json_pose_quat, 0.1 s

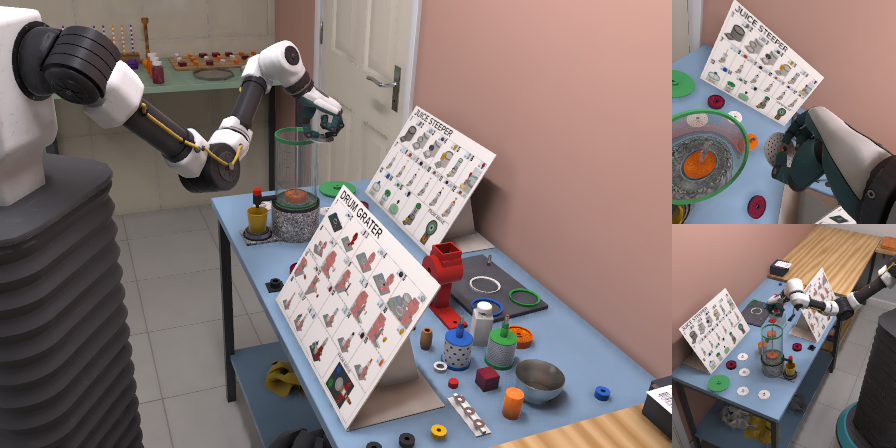R 529 -458 291, 0 -1 -100, 48 -88 1, 6, tips 18 30 106, 19 57 108, 6 45 62, -10 43 56, -22 42 51. Base. Camera -923 -819 822, 87 19 -45, 24 -97 4
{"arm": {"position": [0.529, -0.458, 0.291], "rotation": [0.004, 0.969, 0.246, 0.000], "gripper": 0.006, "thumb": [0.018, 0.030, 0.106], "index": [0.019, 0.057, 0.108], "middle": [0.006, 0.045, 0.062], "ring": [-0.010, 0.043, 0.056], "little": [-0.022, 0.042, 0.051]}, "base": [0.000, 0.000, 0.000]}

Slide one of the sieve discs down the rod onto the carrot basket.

{"arm": {"position": [0.557, -0.427, 0.322], "rotation": [0.003, 0.969, 0.248, 0.000], "gripper": 0.000, "thumb": [0.018, 0.032, 0.105], "index": [0.020, 0.052, 0.106]}}
